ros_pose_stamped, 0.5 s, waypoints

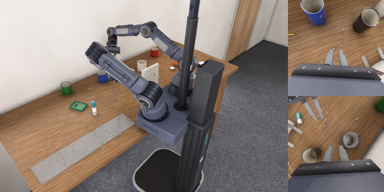R 623 -85 145, -18 33 -93, 86 51 1, 23. L 487 8 79, 31 -33 -89, -63 -78 7, 18. Base. Camera -504 991 1011, 48 -63 -61, -79 -61 1
right_pose: {position: {x: 0.6231, y: -0.0851, z: 0.1448}, orientation: {x: -0.486, y: -0.853, z: -0.101, w: 0.164}}
right_gripper: {position: 0.0230}
left_pose: {position: {x: 0.4868, y: 0.0078, z: 0.0795}, orientation: {x: 0.920, y: -0.316, z: 0.205, w: 0.107}}
left_gripper: {position: 0.0180}
base: {forward: 0.0000, left: 0.0000, turn_left: 0.000}

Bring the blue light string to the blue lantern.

right_pose: {position: {x: 0.6819, y: -0.0886, z: 0.1855}, orientation: {x: -0.689, y: -0.641, z: -0.249, w: 0.229}}
left_pose: {position: {x: 0.5102, y: -0.0591, z: 0.0611}, orientation: {x: 0.986, y: -0.161, z: 0.034, w: 0.014}}
base: {forward: 0.0001, left: 0.0001, turn_left: 0.000}
